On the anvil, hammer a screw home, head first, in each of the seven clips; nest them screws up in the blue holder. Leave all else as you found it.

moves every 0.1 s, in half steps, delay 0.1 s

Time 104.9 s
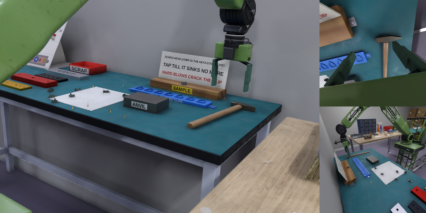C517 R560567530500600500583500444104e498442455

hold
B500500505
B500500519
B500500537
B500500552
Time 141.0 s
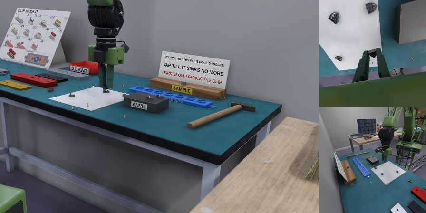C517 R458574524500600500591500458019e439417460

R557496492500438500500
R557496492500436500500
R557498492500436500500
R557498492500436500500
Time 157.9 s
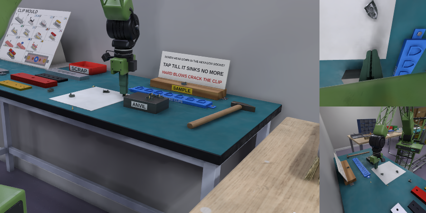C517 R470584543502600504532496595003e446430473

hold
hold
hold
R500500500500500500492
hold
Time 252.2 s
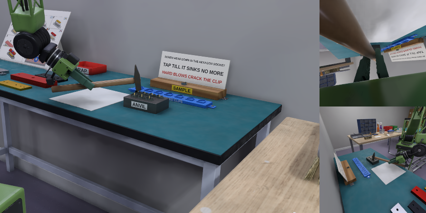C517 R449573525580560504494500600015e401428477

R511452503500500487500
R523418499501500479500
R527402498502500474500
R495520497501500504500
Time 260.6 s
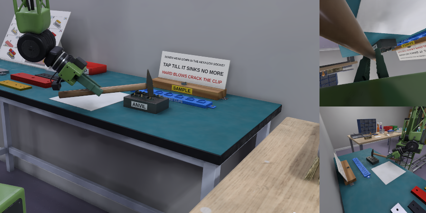C517 R459573507580560504495500600015e408423472

R508452506500500487500
R498420526501500477500
R489384544503500470500
R489418535501500479500
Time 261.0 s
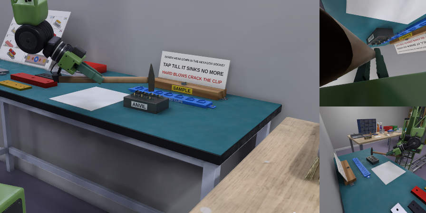C517 R460559510585552505494500600015e406418466

R498470513
R501498502501500496500
hold
R500500500
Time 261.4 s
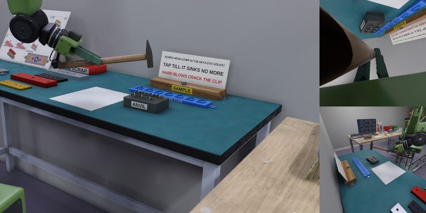C517 R458549514589544505495500600015e403416463

R497516497501500502500
R470602478499498523500
R448672464497498541500
R466604480
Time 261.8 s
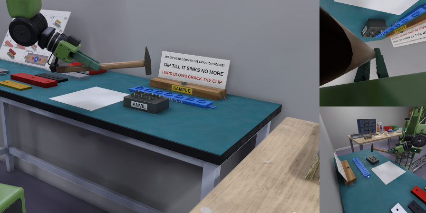C517 R455558512586552506494499600015e402418467

R497494503500502500500
R508450512501502491500
R514450510500500487500
R523420501501498477500
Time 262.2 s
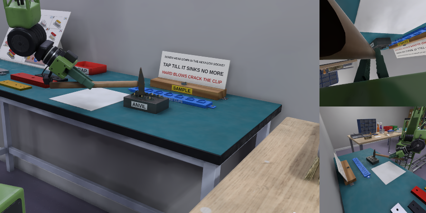C517 R452567511581558505495500600015e402421470

R527404498502500474500
R495520497499500504500
R466644499499500534500
R475606500
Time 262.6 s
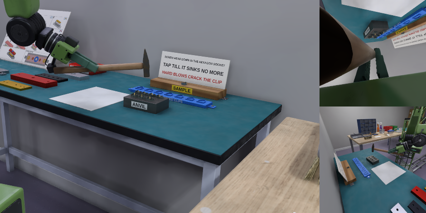C517 R455558511585553505494500600015e402418466

R496498501499500498500
R506452500501500491500
R511452503500500487500
R521418501501500479500
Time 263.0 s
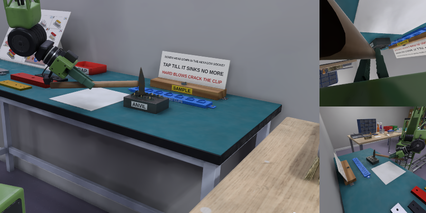C517 R452567511581558505494500600015e402421470

R527404498502500474500
R496520495501500504500
R466646499499500534500
R473608502497500522500
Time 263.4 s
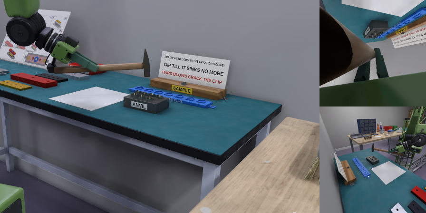C517 R455558510585553506494499600015e402417466

R496498501499500498500
R506452500501500491500
R511452503500500487500
R521420501501500479500
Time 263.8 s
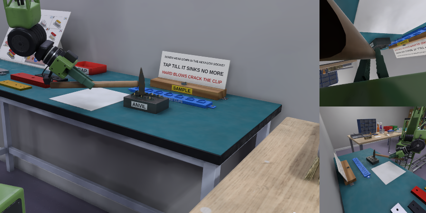C517 R452567511581558505494500600015e402421470

R527404498502500474500
R497520497499500504500
R464646499499500534500
R475604502
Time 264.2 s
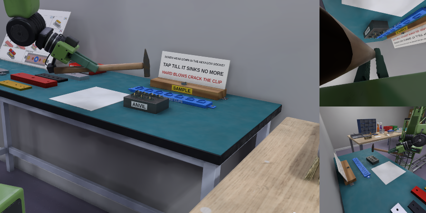C517 R455558511585553505494500600015e402417466

R496498501499500498500
R506454500501500491500
R511454503500500487500
R523420499501500477500
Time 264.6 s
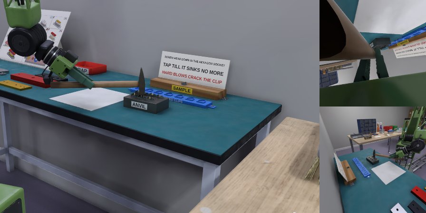C517 R452567511581558505494499600015e402421470

R527402498502500474500
R495520497499500504500
R465644497499500534500
R473608502497500522500
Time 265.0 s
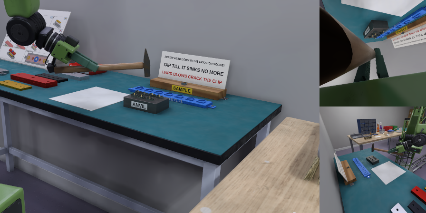C517 R455558510585553505494499600015e402417465

R496496501499500498500
R507454502501500491500
R511454503500500487500
R521418501501500479500
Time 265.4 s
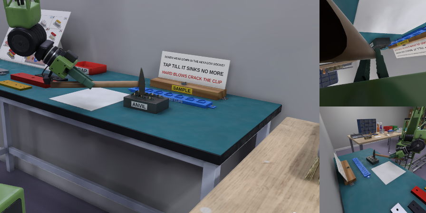C517 R452567511581558505494500600015e402421470

R527402498502500474500
R496520495501500504500
R466646499499500534500
R473608502497500522500
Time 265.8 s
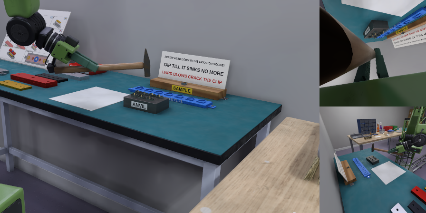C517 R455558510585552505494499600015e402417466

R496498501499500498500
R506454500502500493500
R513454502501500489500
R521420501501500479500
